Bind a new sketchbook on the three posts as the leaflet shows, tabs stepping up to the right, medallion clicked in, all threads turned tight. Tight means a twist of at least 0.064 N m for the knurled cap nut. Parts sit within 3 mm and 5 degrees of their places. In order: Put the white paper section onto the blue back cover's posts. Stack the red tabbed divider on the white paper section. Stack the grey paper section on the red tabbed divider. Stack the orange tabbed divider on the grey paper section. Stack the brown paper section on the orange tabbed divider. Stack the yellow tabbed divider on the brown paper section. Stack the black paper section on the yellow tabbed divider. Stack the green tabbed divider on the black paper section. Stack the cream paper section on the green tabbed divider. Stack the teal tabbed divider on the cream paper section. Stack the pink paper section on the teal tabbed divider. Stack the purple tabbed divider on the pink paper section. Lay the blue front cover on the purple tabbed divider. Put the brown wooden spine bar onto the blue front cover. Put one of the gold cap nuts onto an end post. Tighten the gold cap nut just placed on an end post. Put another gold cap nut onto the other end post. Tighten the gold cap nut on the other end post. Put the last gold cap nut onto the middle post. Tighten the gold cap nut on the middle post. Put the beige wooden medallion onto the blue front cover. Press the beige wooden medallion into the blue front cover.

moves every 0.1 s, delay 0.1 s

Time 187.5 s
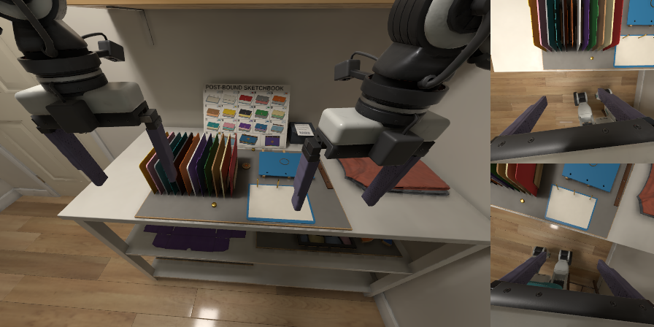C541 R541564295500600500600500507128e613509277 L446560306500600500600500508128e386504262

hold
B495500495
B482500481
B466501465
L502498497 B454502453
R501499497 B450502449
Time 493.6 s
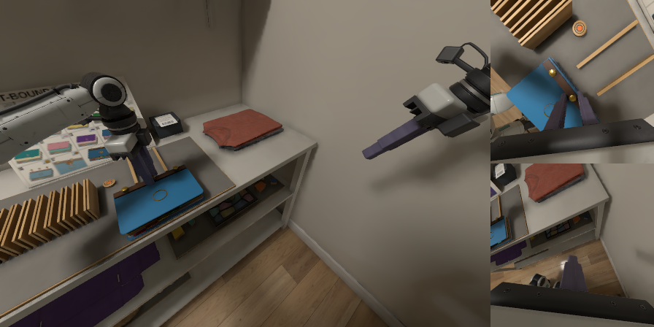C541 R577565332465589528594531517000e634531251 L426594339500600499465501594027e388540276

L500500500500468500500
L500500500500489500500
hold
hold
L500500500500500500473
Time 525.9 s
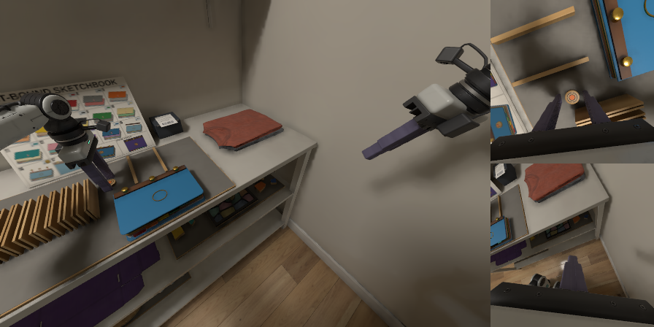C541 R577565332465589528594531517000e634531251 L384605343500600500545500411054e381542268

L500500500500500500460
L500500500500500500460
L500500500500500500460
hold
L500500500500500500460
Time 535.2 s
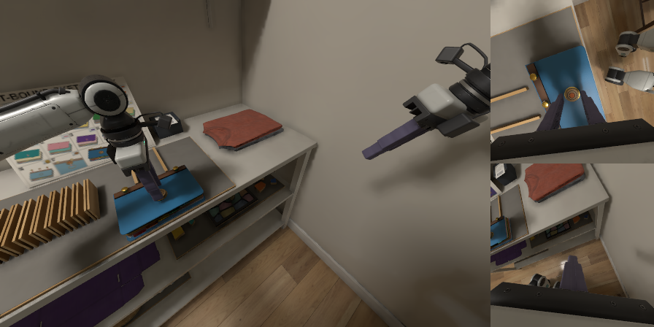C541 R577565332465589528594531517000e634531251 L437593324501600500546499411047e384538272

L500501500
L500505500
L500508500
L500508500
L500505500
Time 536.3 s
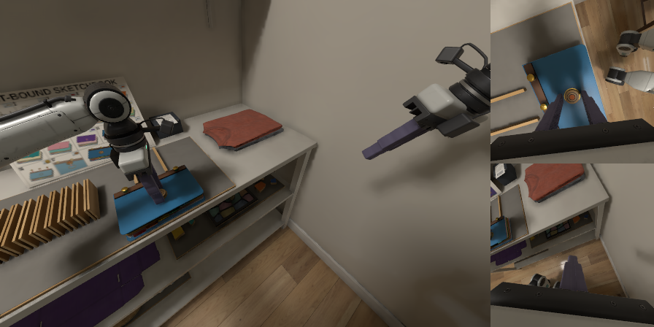C541 R577565332465589528594531517000e634531251 L437596324501600500546499411035e384539272

L500500500500500500465
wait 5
L500498500
L500497500500501501500
L501496500
hold
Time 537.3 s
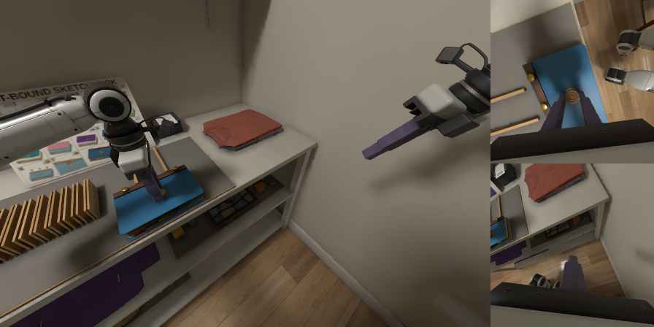C541 R577565332465589528594531517000e635531251 L437595324500600499545499411035e384539272

L501497500501500500500
hold
hold
L500500501
L500502501
L500503500
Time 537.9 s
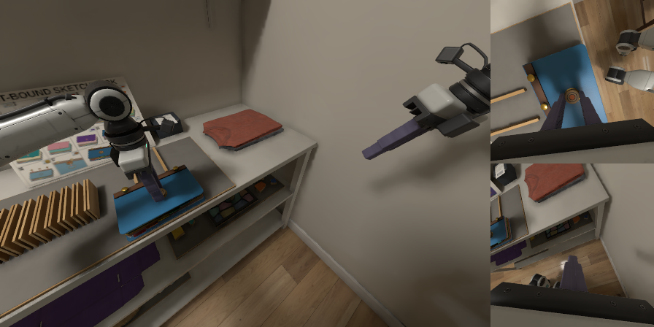C541 R577565332465589528594531517000e634531251 L437595324500600500545500411035e384539272

L500502499501500500520
L500501500500500500500
hold
hold
hold
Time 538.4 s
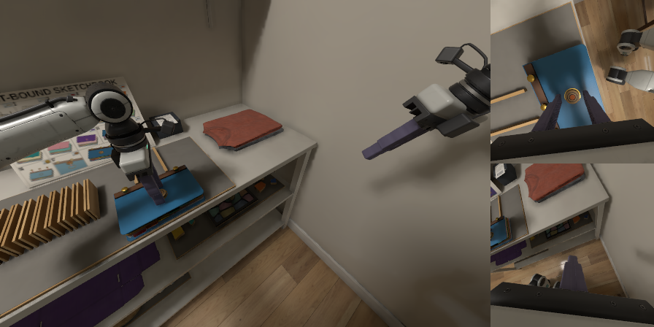C541 R577565332465589528594531517000e634531251 L437596324500600500545500411055e384539272

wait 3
L500494499
L500487499
L501478499
L501472498
L502470495
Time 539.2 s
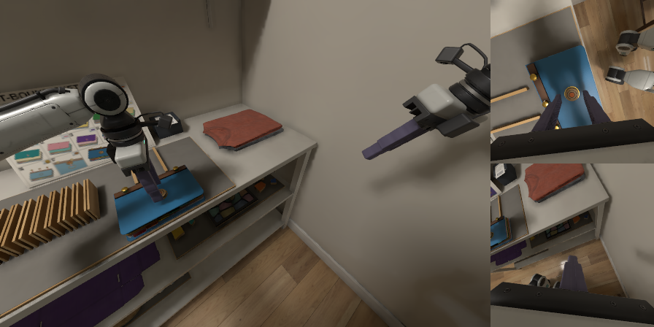C541 R577565332465589528594531517000e634531251 L437589324500600500545500411055e385536273

L503472490e499483498
L504479488e497480495
L503487489e497486495
L501494493
L500498498
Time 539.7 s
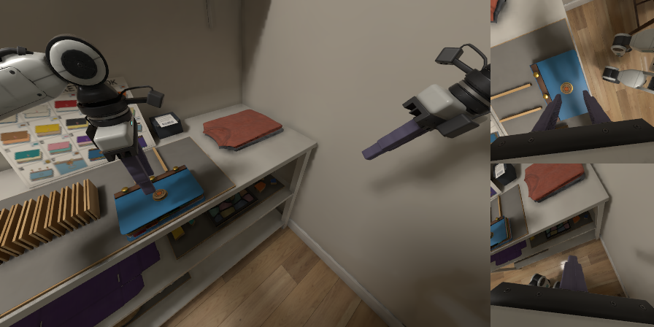C541 R577565332465589528594531517000e634531251 L439577319500600500545500411055e384529271

hold
hold
hold
hold
hold
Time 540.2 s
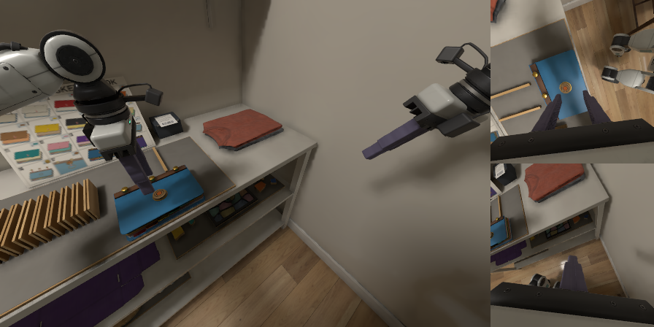C541 R577565332465589528594531517000e634531251 L439577319500600500545500411055e384529271

hold
hold
hold
hold
hold
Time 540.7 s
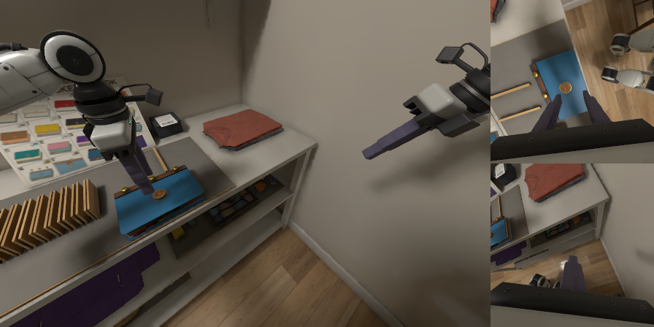C541 R577565332465589528594531517000e634531251 L439577319500600500545500411055e384529271

done
